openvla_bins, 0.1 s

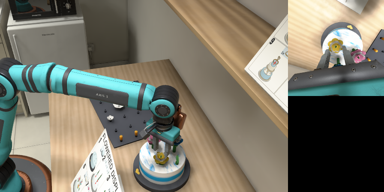R 63 195 1085, -1 79 61, -80 -37 46, 37. Camera 982, 1 -79 -61

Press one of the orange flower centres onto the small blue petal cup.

124 118 132 128 128 128 79
